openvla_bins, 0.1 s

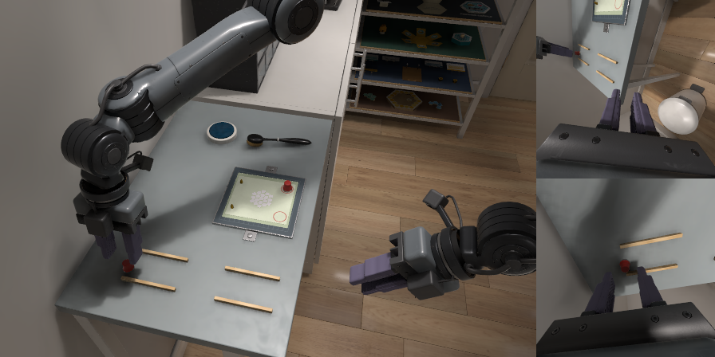R -249 124 697, -4 80 59, 97 16 -16, 38. L 144 152 616, -71 38 60, 68 59 43, 20. Base. Camera 641, 0 -69 -72

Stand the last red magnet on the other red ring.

128 131 131 128 128 128 104 128 128 128 128 128 128 54 128 128 128
